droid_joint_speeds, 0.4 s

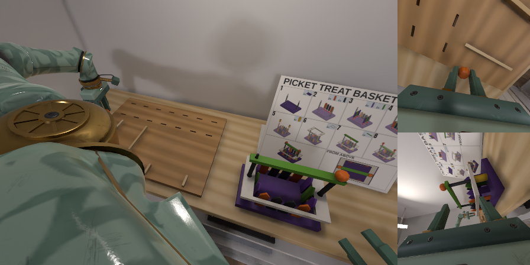R joints 19 39 -38 102 -58 40 -16, 447 -72 931, 32 95 0, -1 0 -100, 70. L joints 84 113 -106 71 -97 78 -108, 131 749 905, -1 0 -100, -65 -76 1, 26. Torso joints 334. Base. Head 54 47. Camera 115 65 1370, 40 55 -73, 81 -59 0

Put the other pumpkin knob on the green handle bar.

[0.00, 0.00, 0.00, 0.00, 0.00, 0.00, 0.00, 0.36, -0.19, 0.29, 0.52, 0.90, -0.37, 0.31, 0.64, 1.00, 0.000, 0.000, 0.000, 0.000, 0.00, 0.00]
